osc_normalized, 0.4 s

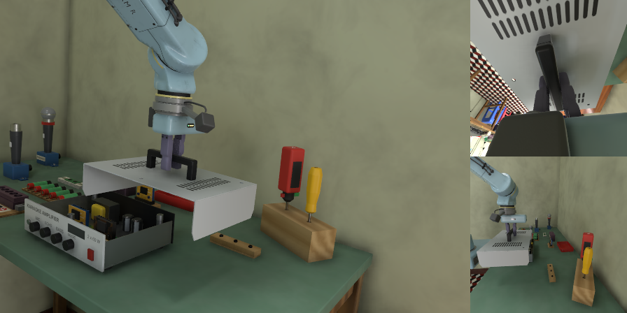R 443 -197 209, -1 1 -100, 100 1 -1, 15. Base. Camera -45 -663 352, 82 55 -18, 57 -82 10

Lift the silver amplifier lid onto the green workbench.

[-0.005, -0.500, -0.096, 0.000, 0.000, 0.000, 1.00, 0.000, 0.000, 0.000]
